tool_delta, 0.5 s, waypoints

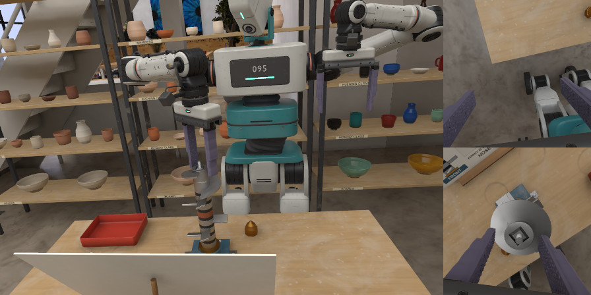R -73 310 692, 0 100 0, -66 0 75, 66. L 348 229 865, 0 100 0, -99 0 14, 128. Base. Camera 587, -3 35 94, 100 8 0

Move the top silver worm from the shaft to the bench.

R509501502500501500464 L500500500 B500500500
